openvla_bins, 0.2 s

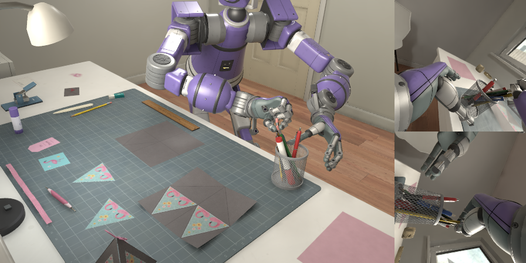R 202 -12 869, -20 46 -86, 88 -31 -37, 0, tips 15 37 124, 16 55 126, 6 43 68, -10 40 60. L 304 52 940, -75 57 -35, -62 -39 68, 96, tips 15 12 123, 21 -102 125, 4 -106 126, -13 -107 121. Camera 559, 1 -88 -48

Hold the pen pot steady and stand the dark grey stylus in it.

127 127 127 128 128 128 0 127 127 128 128 127 127 128 128 127 128 128 128 128 128 128 128 128 128 255 128 128 128 128 128 128 128 128 128 128 128 128
